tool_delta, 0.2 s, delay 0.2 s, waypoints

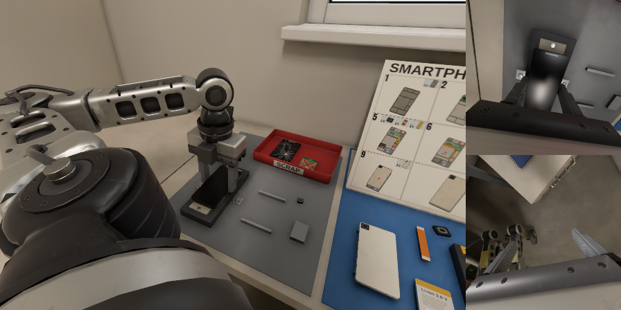R 403 226 -330, 0 100 0, 47 0 -88, 110. L -32 334 385, 0 100 0, 88 0 -47, 59. Base. Head 62 34. Camera 373, 0 56 83, 100 0 0

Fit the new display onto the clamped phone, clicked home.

R500499500 L500500508500500500490 B500500500
